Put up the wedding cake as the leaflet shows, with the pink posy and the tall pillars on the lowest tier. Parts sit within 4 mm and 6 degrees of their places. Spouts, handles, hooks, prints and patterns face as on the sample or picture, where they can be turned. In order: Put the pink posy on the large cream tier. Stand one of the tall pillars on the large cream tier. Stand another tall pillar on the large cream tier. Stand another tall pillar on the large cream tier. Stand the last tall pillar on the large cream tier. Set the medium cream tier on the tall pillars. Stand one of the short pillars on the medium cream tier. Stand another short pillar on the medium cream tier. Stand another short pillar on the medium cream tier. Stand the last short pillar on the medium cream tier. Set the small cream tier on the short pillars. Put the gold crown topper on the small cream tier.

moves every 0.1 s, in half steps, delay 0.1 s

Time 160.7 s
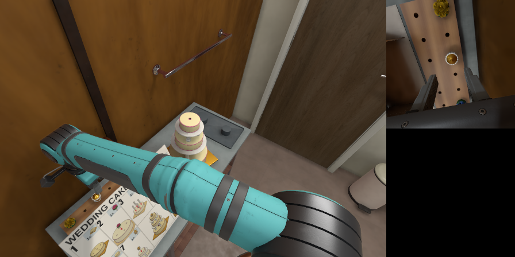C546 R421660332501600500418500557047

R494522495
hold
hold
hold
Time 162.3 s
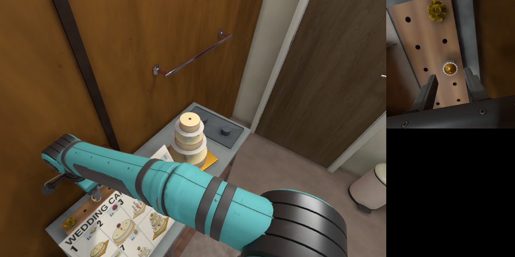C546 R420668332500600500418500557047

R502556499
R504544499
R503526501
R503512501
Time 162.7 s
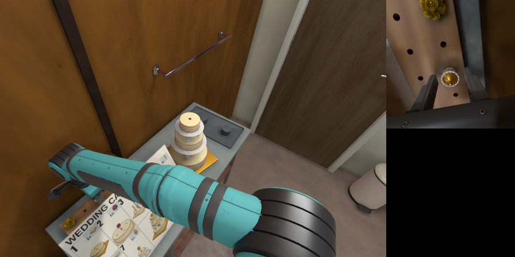C546 R420676332500600500418500557047

hold
R502500499498500501478
hold
hold
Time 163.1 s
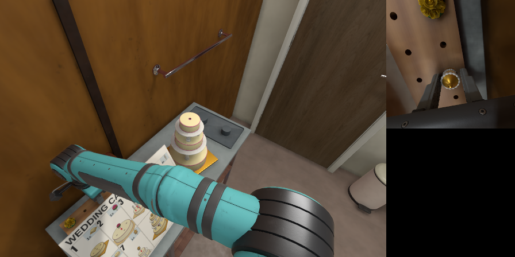C546 R420677332500600500418500557027

hold
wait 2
R502474499500500500496
R502450499
R502424499
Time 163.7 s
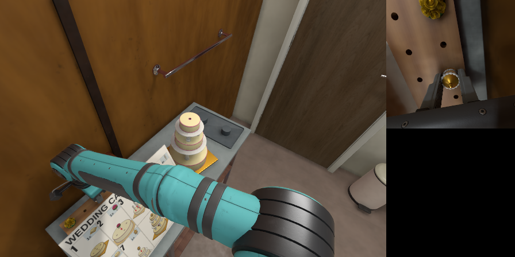C546 R420673332500600500418500557027

R504412502
R521402512
R543398526
R570400544
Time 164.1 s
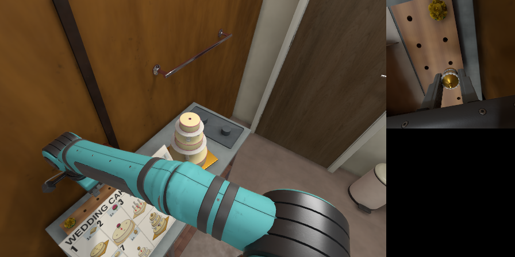C546 R422660333500600500418500557027

R591408558
R604416567
R609420570
R612422571
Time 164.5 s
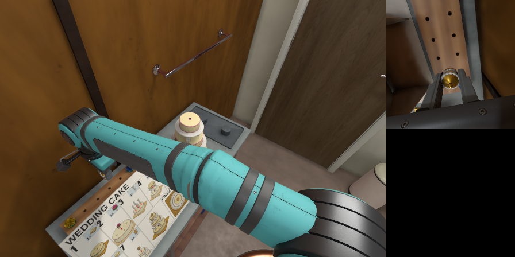C546 R437646343500600499418500557027

R612424571
R612424571
R610422572
R612422571
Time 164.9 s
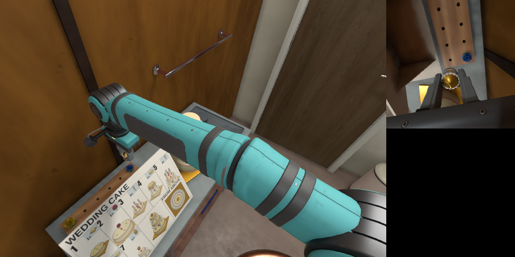C546 R457633356499600499418500557027

R611422569
R611424569
R611424569
R611424572
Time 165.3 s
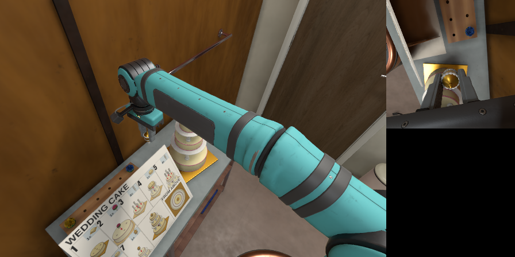C546 R475621368500600499418500557027

R611422569
R611422569
R611428569
R608450569
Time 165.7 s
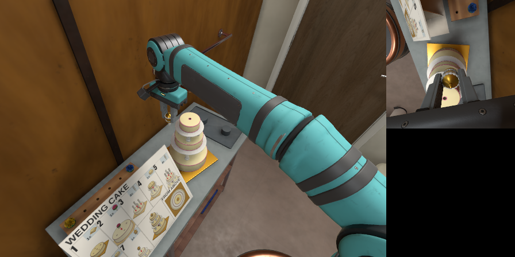C546 R490610378499600500418500557027

R599478563
R573516546
R545538527
R521538510
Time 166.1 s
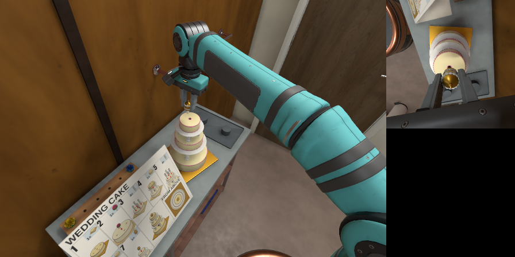C546 R503610386500600499418500557027

hold
hold
hold
hold
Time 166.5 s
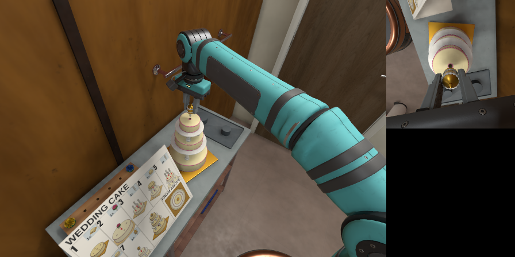C546 R504613387500600500418500557027

hold
hold
hold
R498498494
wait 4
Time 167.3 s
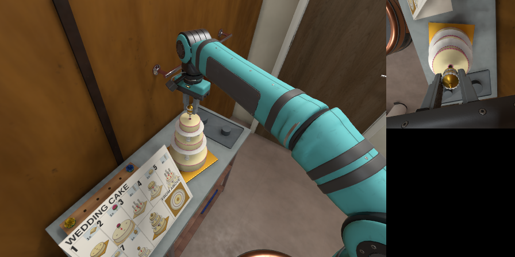C546 R504613386500600500418500557027

R501506497
R501516497
R501522497
R501526497
R501530497
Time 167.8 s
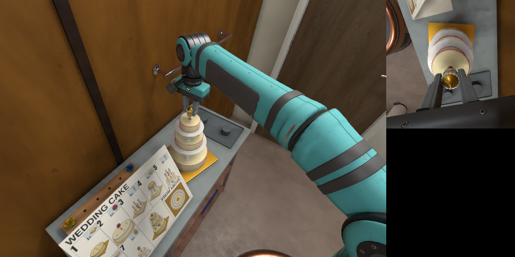C546 R504617386500600500418500557027

R501536497
R501528497
hold
hold
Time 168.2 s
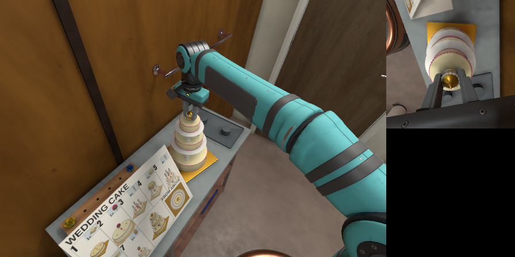C546 R504622386500600500418500557027

hold
R501498497500500500520
hold
hold
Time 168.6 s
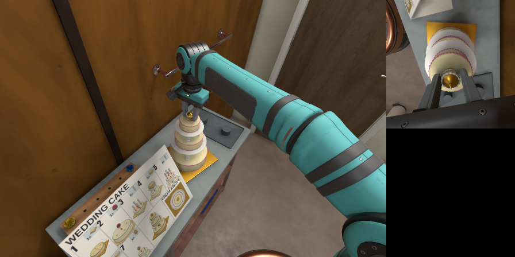C546 R504622386500600500418500557047

hold
R501494497
R501474497
R501448497
R503414493
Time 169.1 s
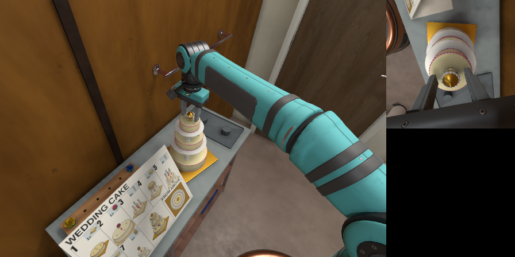C546 R504618386500600500418500557047

R505390487
R518382466
R530390445
R536412439
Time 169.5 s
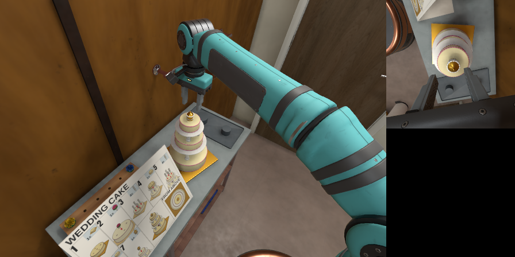C546 R506602383500600500418500557047

R532436444
R521462464
hold
hold
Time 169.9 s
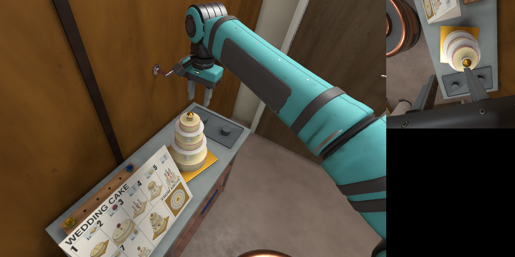C546 R510594376500600500418500557047

hold
hold
hold
hold
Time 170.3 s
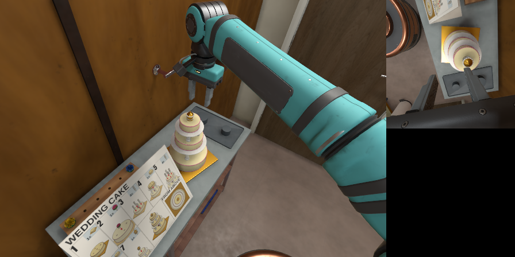C546 R510594376500600500418500557047

hold
hold
hold
hold
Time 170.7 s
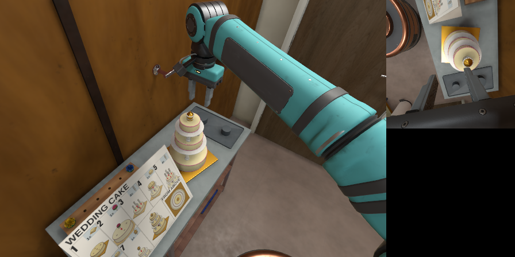C546 R510594376500600500418500557047

done
